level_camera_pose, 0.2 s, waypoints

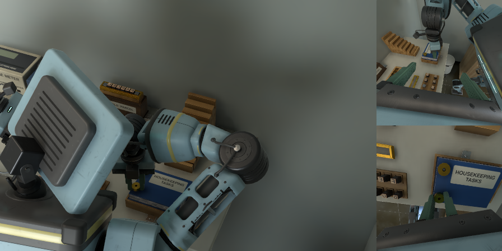R -140 1219 971, 0 100 -1, 100 0 -1, 22. L -361 1040 988, 82 54 -18, -31 14 -94, 110. Base. Camera 1295, 0 71 70, 100 0 0
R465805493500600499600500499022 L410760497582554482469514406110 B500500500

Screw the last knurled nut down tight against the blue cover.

R465805492501600499588499452013
